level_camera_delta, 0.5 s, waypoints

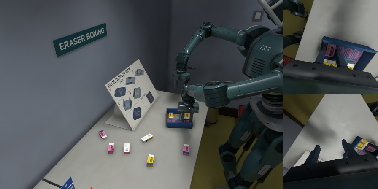R 233 617 1134, 0 100 0, 54 0 -84, 71. L 238 706 903, 0 100 0, -99 1 10, 32. Base. Camera 728, -1 50 87, 100 3 0

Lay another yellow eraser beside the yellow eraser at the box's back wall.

L496464496500495500512 B500500500
